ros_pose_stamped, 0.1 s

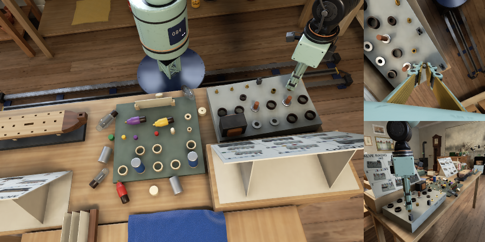R 797 7 103, 0 0 -100, -24 97 0, 12. Base. Camera 963 -644 880, -39 27 -88, 68 73 -8
pose: {position: {x: 0.7972, y: 0.0070, z: 0.1030}, orientation: {x: 0.121, y: -0.993, z: 0.000, w: 0.001}}
gripper: {position: 0.0124}
base: {forward: 0.0000, left: 0.0000, turn_left: 0.000}

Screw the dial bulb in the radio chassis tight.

pose: {position: {x: 0.7972, y: 0.0072, z: 0.1029}, orientation: {x: 0.121, y: -0.993, z: 0.000, w: 0.001}}
gripper: {position: 0.0237}
